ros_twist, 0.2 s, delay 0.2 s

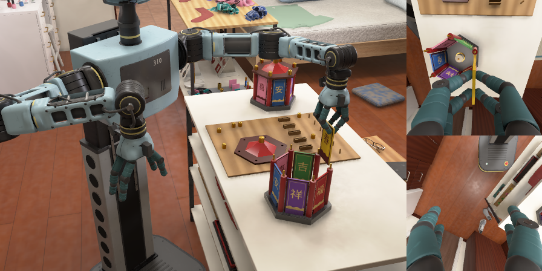R 386 -276 314, 0 0 -100, 0 100 0, 112, tips 19 -66 131, 19 66 131, -19 66 131, -19 -66 131. L 580 308 285, -1 -1 -100, 57 82 -2, 0, tips 19 7 130, 19 -8 131, -19 -9 131, -19 7 131. Base. Camera 1118 -829 979, -58 63 -51, 74 68 -1

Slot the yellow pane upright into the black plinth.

right_twist: {linear: {x: 0.000, y: 0.000, z: 0.000}, angular: {x: 0.00, y: 0.00, z: 0.00}}
right_gripper: {position: 0.112}
right_thumb: {thumb_x: 0.000, thumb_y: 0.000, thumb_z: 0.000}
right_index: {index_x: 0.000, index_y: 0.000, index_z: 0.000}
right_middle: {middle_x: 0.000, middle_y: 0.000, middle_z: 0.000}
right_ring: {ring_x: 0.000, ring_y: 0.000, ring_z: 0.000}
left_twist: {linear: {x: 0.000, y: -0.001, z: -0.018}, angular: {x: 0.00, y: 0.00, z: 0.00}}
left_gripper: {position: 0.000}
left_thumb: {thumb_x: 0.000, thumb_y: 0.000, thumb_z: 0.000}
left_index: {index_x: 0.000, index_y: 0.000, index_z: 0.000}
left_middle: {middle_x: 0.000, middle_y: 0.000, middle_z: 0.000}
left_ring: {ring_x: 0.000, ring_y: 0.000, ring_z: 0.000}
cmd_vel: {linear: {x: 0.000, y: 0.000}, angular: {z: 0.00}}
